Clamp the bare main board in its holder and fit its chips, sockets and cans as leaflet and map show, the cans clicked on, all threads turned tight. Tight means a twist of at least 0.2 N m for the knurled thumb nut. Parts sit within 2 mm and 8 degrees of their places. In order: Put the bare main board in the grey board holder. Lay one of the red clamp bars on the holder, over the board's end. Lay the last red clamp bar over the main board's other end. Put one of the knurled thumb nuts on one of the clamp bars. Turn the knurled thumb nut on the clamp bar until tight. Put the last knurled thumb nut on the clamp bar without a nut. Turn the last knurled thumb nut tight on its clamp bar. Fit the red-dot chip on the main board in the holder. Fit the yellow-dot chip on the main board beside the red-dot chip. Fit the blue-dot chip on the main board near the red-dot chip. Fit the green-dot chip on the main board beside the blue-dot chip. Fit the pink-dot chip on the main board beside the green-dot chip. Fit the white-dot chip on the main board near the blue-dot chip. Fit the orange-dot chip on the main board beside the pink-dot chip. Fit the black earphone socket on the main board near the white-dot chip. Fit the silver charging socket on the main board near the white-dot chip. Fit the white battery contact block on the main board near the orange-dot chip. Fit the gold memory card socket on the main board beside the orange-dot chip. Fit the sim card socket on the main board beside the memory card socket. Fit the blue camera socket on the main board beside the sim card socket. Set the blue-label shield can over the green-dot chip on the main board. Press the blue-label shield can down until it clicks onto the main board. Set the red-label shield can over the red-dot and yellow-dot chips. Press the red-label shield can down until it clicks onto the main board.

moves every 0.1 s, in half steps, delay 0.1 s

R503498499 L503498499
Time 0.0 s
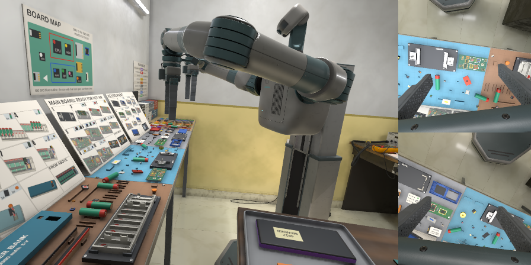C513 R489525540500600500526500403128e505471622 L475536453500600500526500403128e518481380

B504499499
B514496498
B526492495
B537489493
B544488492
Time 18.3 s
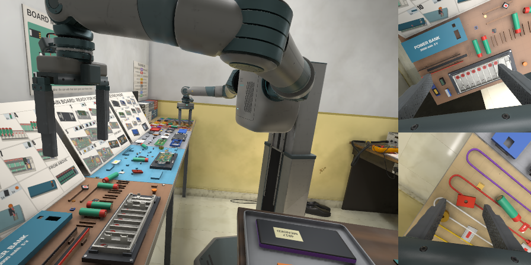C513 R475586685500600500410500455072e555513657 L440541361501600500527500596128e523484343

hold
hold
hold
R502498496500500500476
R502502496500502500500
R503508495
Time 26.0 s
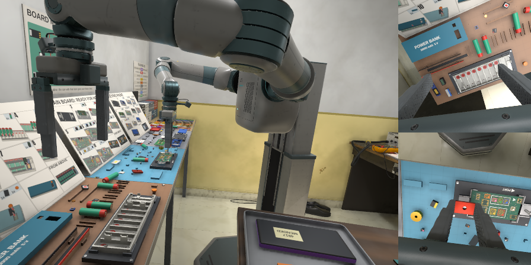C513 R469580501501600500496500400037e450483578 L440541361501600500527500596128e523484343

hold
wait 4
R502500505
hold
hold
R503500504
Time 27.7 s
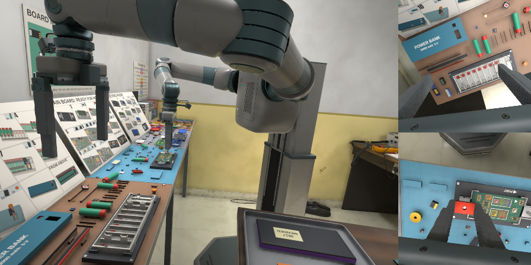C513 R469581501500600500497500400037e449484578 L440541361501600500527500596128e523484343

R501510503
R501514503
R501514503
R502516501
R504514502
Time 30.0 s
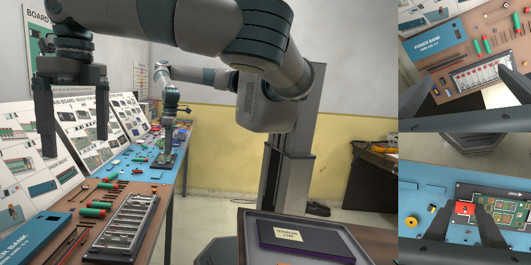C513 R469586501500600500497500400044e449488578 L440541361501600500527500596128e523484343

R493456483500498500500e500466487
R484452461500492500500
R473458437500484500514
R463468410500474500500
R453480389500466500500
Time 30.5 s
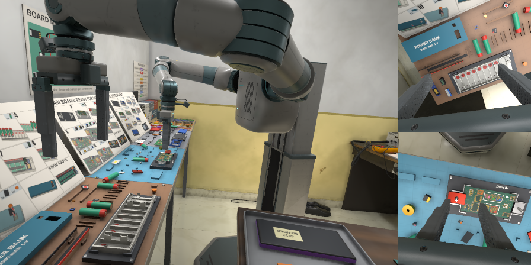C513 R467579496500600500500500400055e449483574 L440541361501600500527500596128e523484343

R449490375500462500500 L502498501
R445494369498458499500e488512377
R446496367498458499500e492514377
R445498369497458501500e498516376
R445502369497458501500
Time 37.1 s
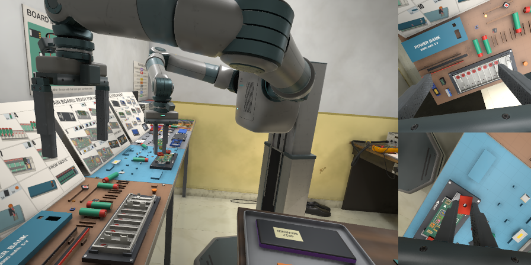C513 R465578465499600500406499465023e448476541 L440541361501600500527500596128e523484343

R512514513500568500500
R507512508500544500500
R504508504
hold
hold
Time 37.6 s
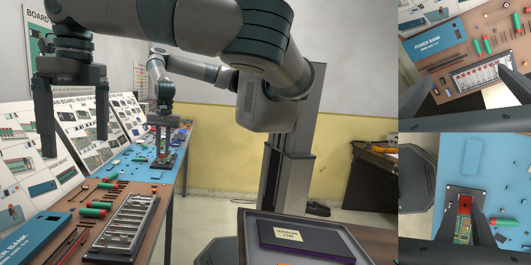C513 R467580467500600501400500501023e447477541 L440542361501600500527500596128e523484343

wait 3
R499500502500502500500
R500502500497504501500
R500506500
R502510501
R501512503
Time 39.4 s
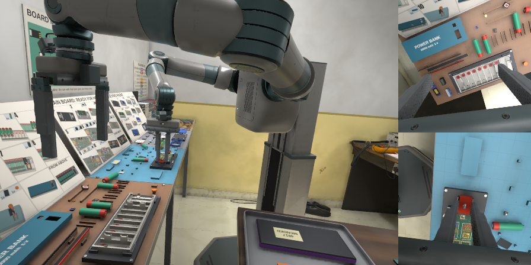C513 R467586467500600500400500504023e447481541 L440541361501600500527500596128e523484343

hold
hold
R501498503500500500511
hold
hold
hold
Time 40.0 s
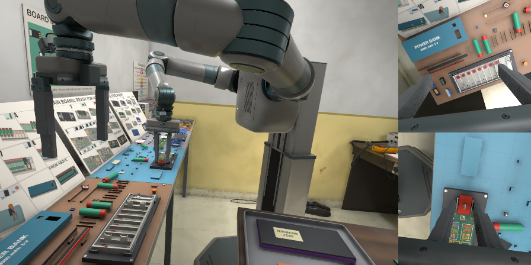C513 R467586467500600500400500504034e447481541 L440541361501600500527500596128e523484343

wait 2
R503490504
R503480504501500498500
R501466512
R498456526
R493454550500498500500
R488460577500494500526e504468581
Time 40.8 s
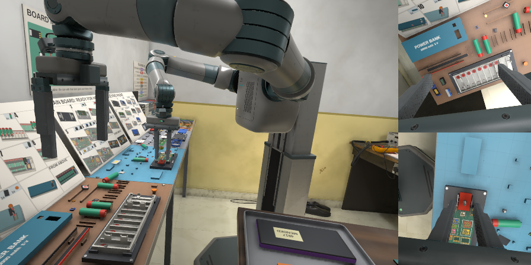C513 R467583468500600500400500504034e447479543 L440542361501600500527500596128e523484343

R483472605500490500500e507474606
R480484629500488500500e511482629
R477492643500486500500e517492643
R476496649500484500500e526496648
R476498649500484500500
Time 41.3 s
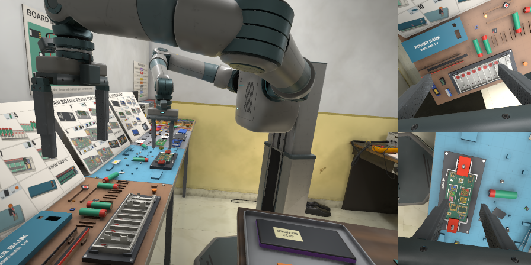C513 R463577487500600500400500498060e448474563 L440541361501600500527500596128e523483343

R476498649502484501500
R478504650502484501500
R478508646502484501500e556514642
R482520625502486501500e550520617
R486528598501490498500e540522585
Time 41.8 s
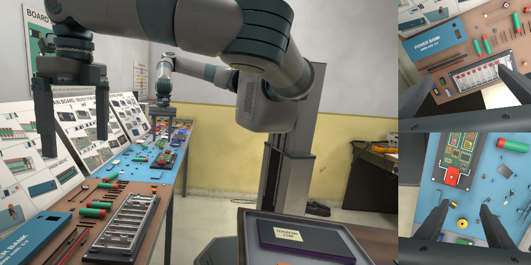C513 R458577515500600499401500487060e456475593 L440541361501600500527500596128e523484343

R492536565
R494536538503496499500
R498532517502498501500
R499524506
R501514503
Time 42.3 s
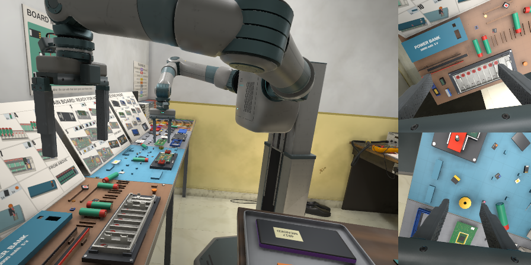C513 R456583528501600500402501482060e462479605 L440541361501600500527500596128e523484343

R504508502
R502504501
R502502501
hold
hold
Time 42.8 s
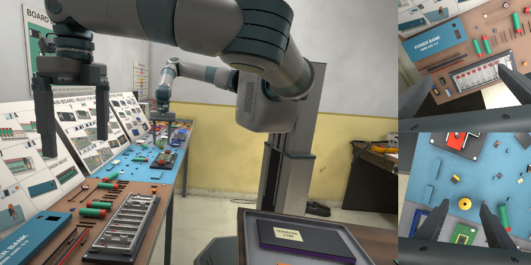C513 R456586529500600500402500482060e461481605 L440541361501600500527500596128e523484343

hold
R502500501500500500476
R502506501
R502510501
R503514499
R503514499
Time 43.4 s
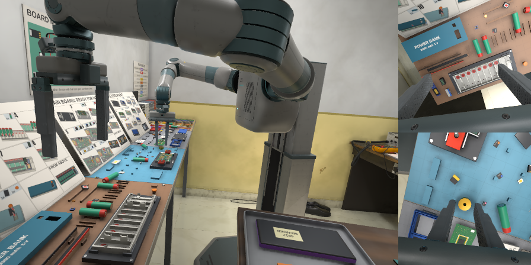C513 R456587529500600500402500482036e461481605 L440541361501600500527500596128e523484343

R503514499
R502514501
R502514501e496522498
R502514501e498528504
R502512501e500530509
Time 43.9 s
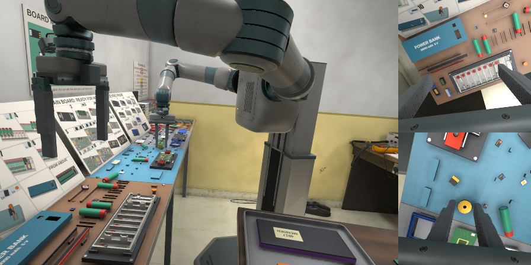C513 R456590529500600500402500482036e460483604 L440541361501600500527500596128e523484343

R502508501e499526502
hold
hold
hold
R502500501500500500464
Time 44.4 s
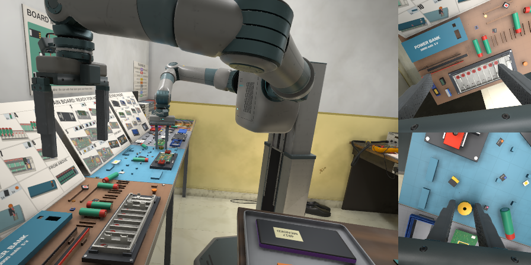C513 R456591529500600500402500482036e460487605 L440541361501600500527500596128e523484343

hold
hold
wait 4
R502492501
R502484501
R503466499
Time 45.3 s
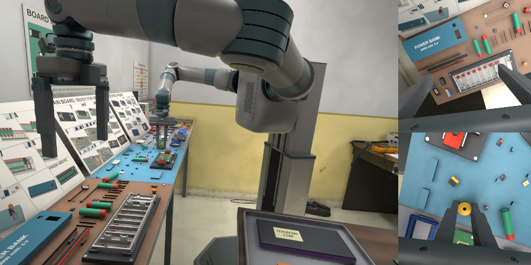C513 R456591528500600500402500482024e460487605 L440541361501600500527500596128e523484343

R504450497500498500500
R505436485500484500500
R507430468500464500500
R511438447500440500500e480458452
R515450431500420500500e471462434
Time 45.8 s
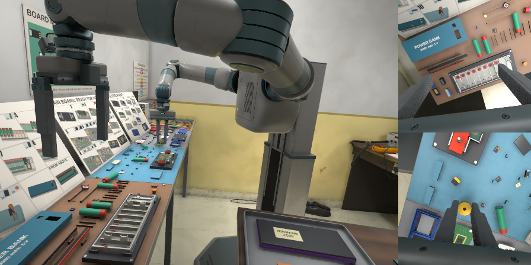C513 R456583527500600500403500475024e461483605 L440541361501600500527500596128e523484343

R516468419500408500500e463470418
R517480412500400500500e461480413
R518490411498398499500e462490407
R519494409498398499500
R519496409498398499500
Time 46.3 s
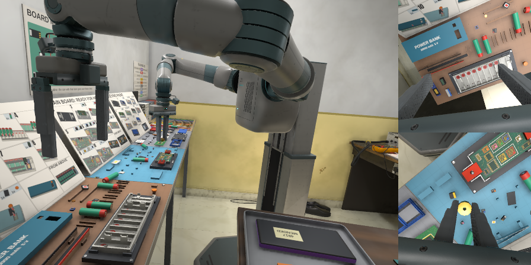C513 R459576512500600501433500426024e455477590 L440541361501600500527500596128e523484343

R519498409500398500500
R519498409500398500500e474502402
R519498409500398500500e477500403
R518498411498398499500e483502402
R518498411497398501500
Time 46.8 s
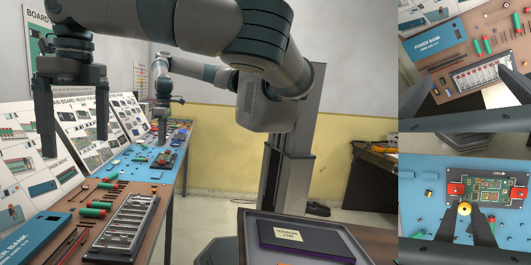C513 R462576496500600501488501401024e449476571 L440542361501600500527500596128e523484343

R518500411497398501500
R518500411499398502500
R517502412500398500500
R516506416500398500500e496516411
R515512431500398500500e498518425
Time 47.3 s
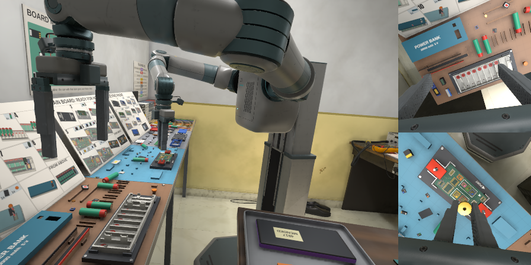C513 R465576478500600500554500416024e447478553 L440541361501600500527500596128e523484343

R511514447497400501500e499518444
R508516466497410501500
R505516482497424501500
R504512493500448500500
R503508499500470500500
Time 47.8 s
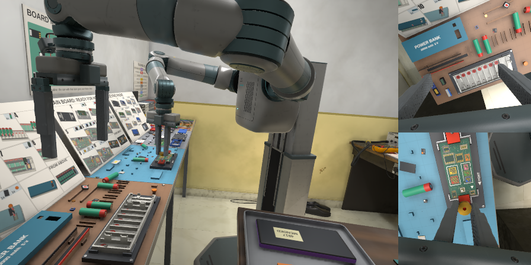C513 R467579466500600500595500470024e447481543 L440541361501600500527500596128e523484343

hold
hold
hold
hold
hold
R503500504
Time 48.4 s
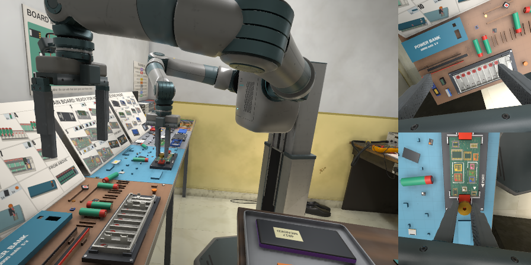C513 R467580466500600500599500483024e446482542 L440541361501600500527500596128e523484343

R502502505
R502504505
R503508504
R501510503
R502512501
R501510503
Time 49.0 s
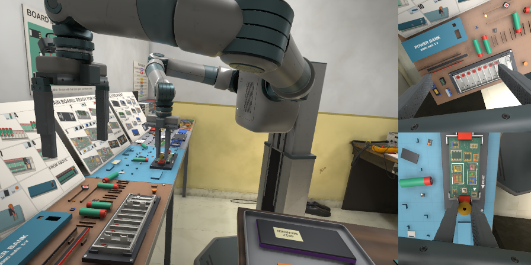C513 R467582466500600500599500483024e446483542 L440541361501600500527500596128e523484343

R501510503
R501506503497500501500
R503504504
hold
R501498503500500500500
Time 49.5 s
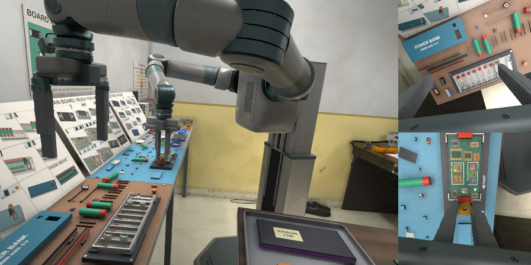C513 R467584466500600500599500483024e446484542 L440542361501600500527500596128e523484343

hold
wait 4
R503498504500546500504
R503498504500592500500
R503498504500632500500e500504496
R503498504500648500500
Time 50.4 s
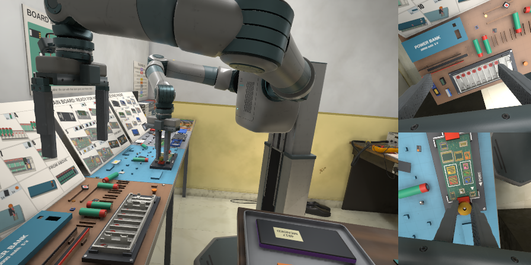C513 R467584466500600500594500466024e446485542 L440541361501600500527500596128e523484343

R503498504500654500500
R503498504500656500500e500500500
R503498504498656499500
R503498504498656499500
R503498504498656499500e500502500
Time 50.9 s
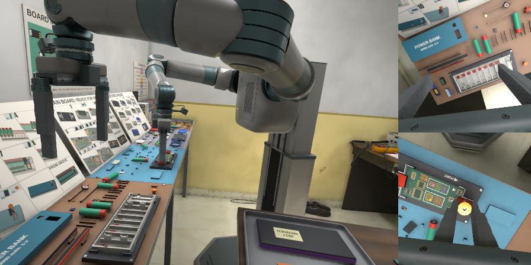C513 R467584466499600500512500401024e446485542 L440542361501600500527500596128e523484343

R503498504499656497500
R503498504499656497500
R503498504498656499500e500502500
R503498504500656500500
R503498504500656500500
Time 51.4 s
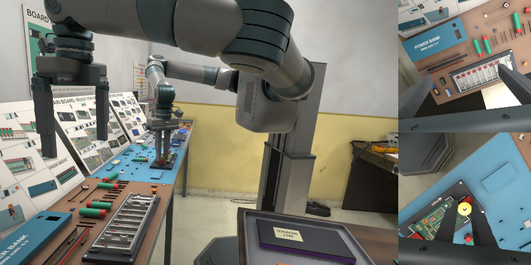C513 R467584466500600500427500431024e446485542 L440541361501600500527500596128e523484343

R503498504500656500500e499500502
R503498504500656500500
R503498504500656500500
R503498504498656499500e500502500
R503498504498656499500
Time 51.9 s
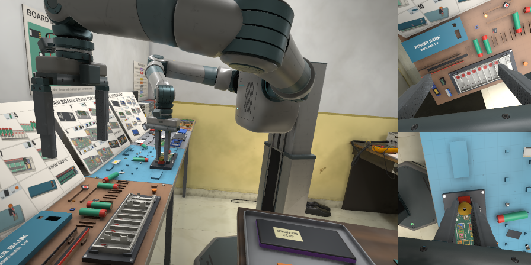C513 R467584466500600500407500537024e446485542 L440541361501600500527500596128e523484343

R503498504498658499500
R503498504501658498500e499502502
R503498504499656497500
R503498504499656497500
R503498504500656500500e500502496
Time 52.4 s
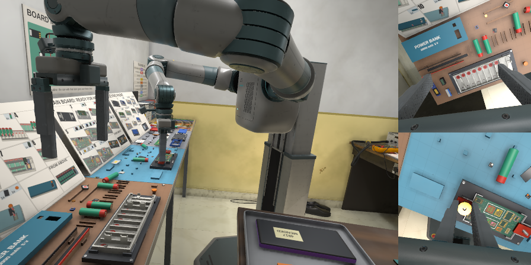C513 R467584466500600499485501599024e446485543 L440542361501600500527500596128e523484343

R503498504500654500500
R503498504500620500500
hold
R503498504500534500500
hold
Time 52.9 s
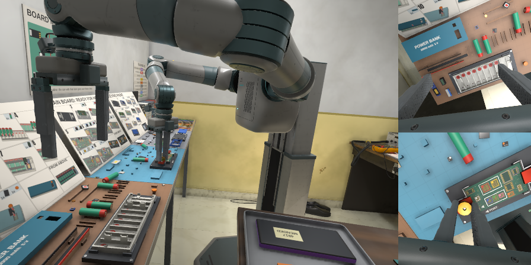C513 R467584466500600499562501579024e446486543 L440542361501600500527500596128e523483343

hold
hold
R503498504500500500510
R503498504500498500507
R502498501500496500500
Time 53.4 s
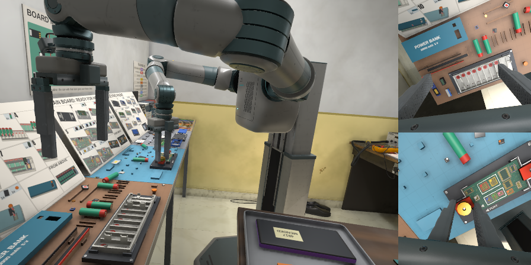C513 R467584466500600500565501576033e446486543 L440541361501600500527500596128e523483343

R502498501500462500500
R502498501500416500500e500498500
R502498501500376500500
R501498503500356500500
R501498503500348500500e500498500
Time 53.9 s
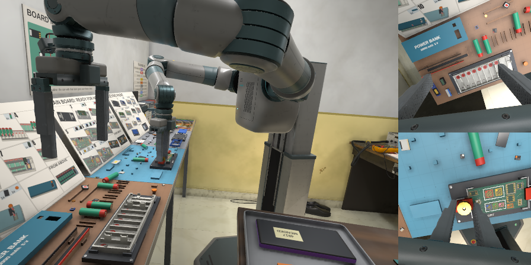C513 R467584466500600500527500596031e446485543 L440542361501600500527500596128e523484343

R501498503500346500500
R501498503500344500500
R502498501500344500500
R502498501499344502500e499500502
R502500501499344502500
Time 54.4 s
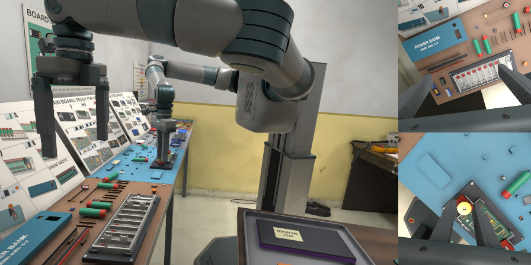C513 R467584466500600500432500573031e446485542 L440541361501600500527500596128e523484343

R501498503499344502500
R503498504500344500500
R501498503500344500500e500500500
R501498503500344500500
R502498501500344500500
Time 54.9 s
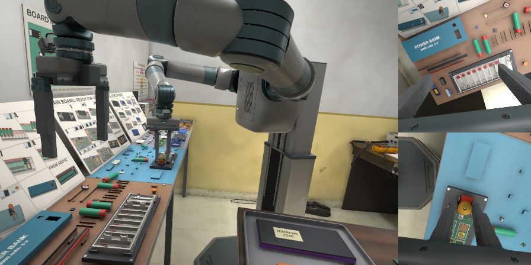C513 R467584466500600500401500489031e446485542 L440541361501600500527500596128e523484343

R502498501500344500500
R504498502500344500500e500502496
R501500503500344500500
R501500503500344500500
R501500503499344502500e500500500
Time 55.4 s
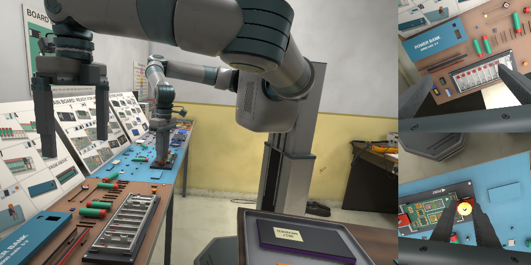C513 R467584466500600500459500409031e446485542 L440541361501600500527500596128e523483343

R501498503499344502500
R501498503499344502500
R501498503502344501500
R503498504502344501500e501498494
R504498502500344500500
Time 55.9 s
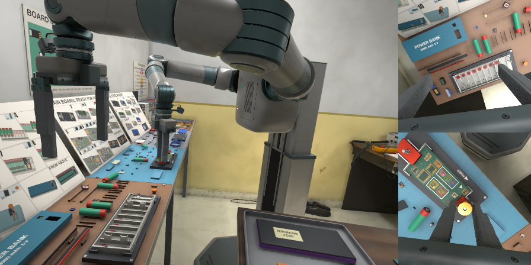C513 R467584466500600500566500425031e446485542 L440541361501600500527500596128e523483343

R502498501500372500500
R501498503500416500500
R501498503
hold
hold
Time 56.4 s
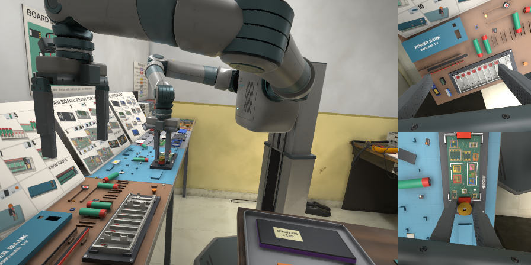C513 R467584466500600500598500481031e446485542 L440541361501600500527500596128e523483343

hold
R501498503499500502489
hold
hold
hold
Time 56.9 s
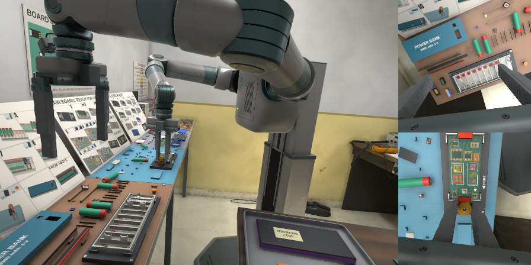C513 R467584466500600500599500483026e446485542 L440541361501600500527500596128e523483343

R501498503500502500491
R501498503500530500500
R501498503500574500500
R501498503500616500500e501502494
R501498503500640500500
R501498503500650500500
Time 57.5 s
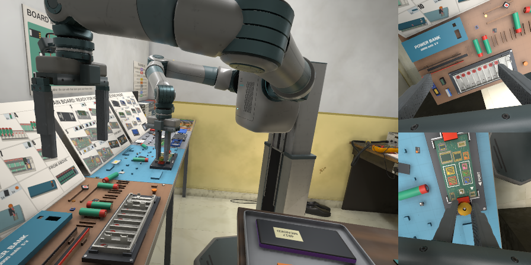C513 R467584466500600500593500464026e446485542 L440541361501600500527500596128e523484343

R501498503500654500500e501500494
R501498503500656500500
R501498503500656500500
R501500503500656500500
R501500503500656500500e500504496
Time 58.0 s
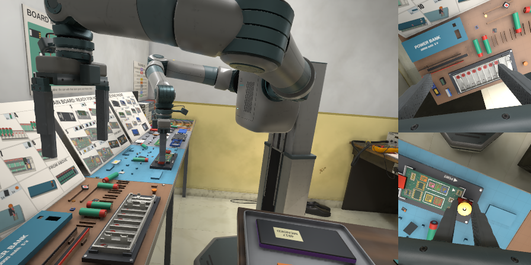C513 R467584466500600500520500402026e446485542 L440541361501600500527500596128e523483343

R501500503500656500500
R503500504500658500500
R503500504500658500500e500500500
R503500504500656500500
R503500504500656500500
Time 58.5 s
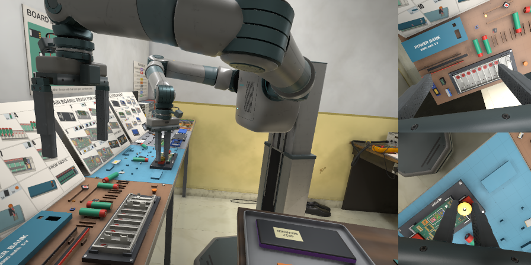C513 R467584466500600500419500441026e446485542 L440542361501600500527500596128e523483343

R503500504500656500500
R503500504500656500500e499502502
R503500504500656500500
R503500504501656498500
R503500504501656498500e500500500
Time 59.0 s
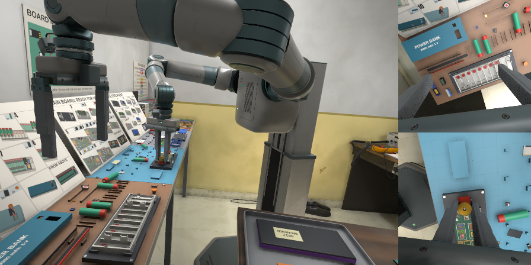C513 R467584466500600500408500539026e446485542 L440541361501600500527500596128e523484343

R503500504500656500500
R503500504500656500500
R503500504500656500500
R503500504500658500500e499500502
R503500504500658500500
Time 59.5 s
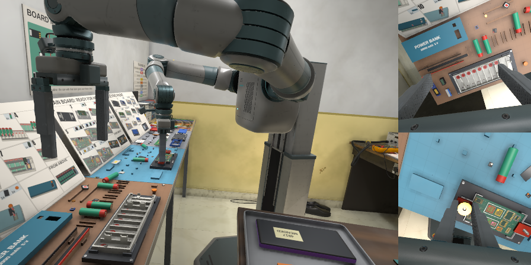C513 R467584466501600500477500597026e446485542 L440542361501600500527500596128e523484343

R503500504500636500500
R503500504500592500500
hold
hold
hold
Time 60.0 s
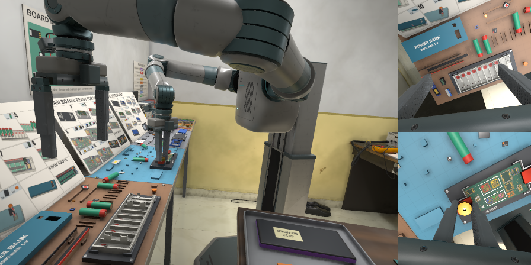C513 R467584466500600500562500578026e446485542 L440542361501600500527500596128e523483343

hold
hold
R503500504500500500510
R503500504500500500506
R502498501
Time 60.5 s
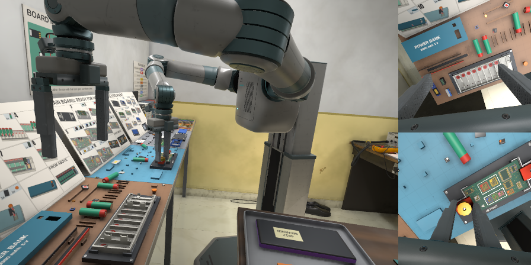C513 R467584466500600500564500577030e446485542 L440542361501600500527500596128e523484343

hold
R502496501500478500500
R502498501500434500500
R501498503500392500500e500498500
R501498503500362500500
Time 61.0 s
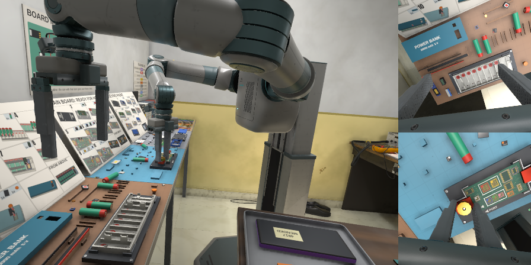C513 R467584466500600500561500579032e446485542 L440541361501600500527500596128e523483343

R501498503500350500500
R501498503500346500500
R502498501500344500500e500502496
R501498503498344499500
R502498501498344499500
